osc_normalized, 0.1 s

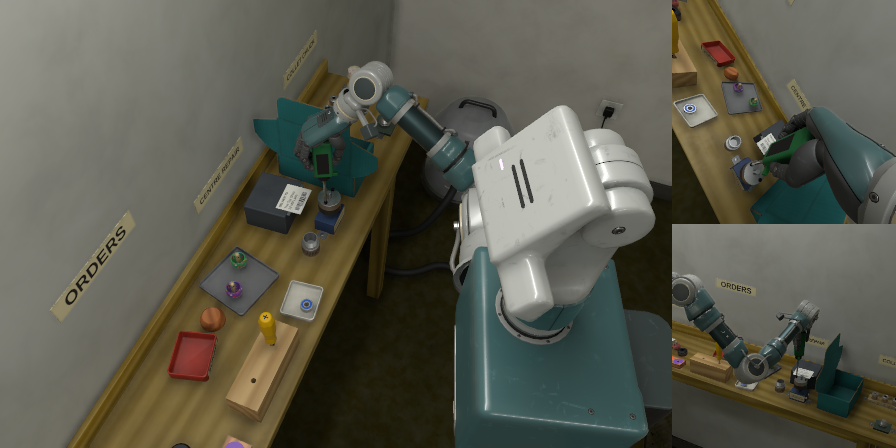R 357 -528 256, -2 -3 -100, 97 25 -3, 35, tips 15 21 124, 21 72 125, 4 72 125, -13 71 122, -28 69 109. Base. Camera 221 311 1185, 8 -59 -81, -99 -12 0

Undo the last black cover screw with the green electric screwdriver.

[0.000, 0.000, 0.000, 0.000, 0.000, 0.000, 0.57, 0.000, 0.000, 0.000, 0.000, 0.000, 0.000, 0.000, 0.000, 0.000, 0.000, 0.000, 0.000, 0.000, 0.000, 0.000, 0.000, 0.000, 0.000]
